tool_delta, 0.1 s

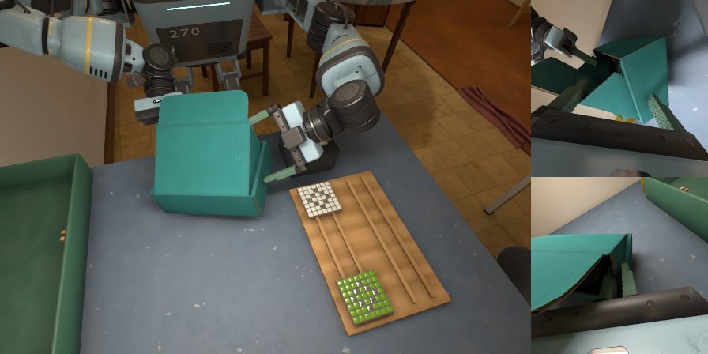R -213 510 450, 18 49 -85, -98 17 -11, 10. L -8 460 400, -82 57 -2, 46 64 -62, 108. Base. Camera 1404, 1 81 59, 100 -2 0

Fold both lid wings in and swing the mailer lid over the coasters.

R501494498504501497496 L514505504497501499501 B500500500
